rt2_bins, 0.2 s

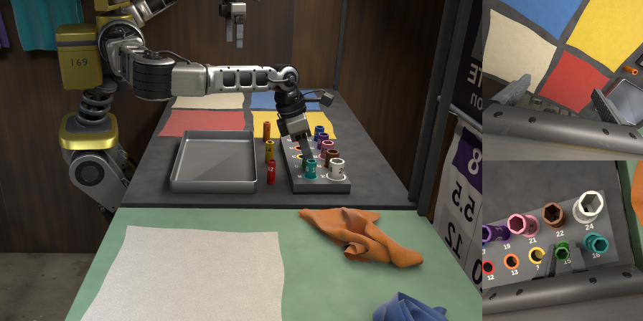R 455 -506 53, 34 -10 -93, -28 -96 0, 23. L 403 7 243, 0 0 -100, 0 -100 0, 110. Base. Camera 15 -1429 507, 25 87 -42, 96 -27 1

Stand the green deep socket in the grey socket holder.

0 128 128 127 128 128 128 168 128 128 128 128 128 128 0 128 128 128
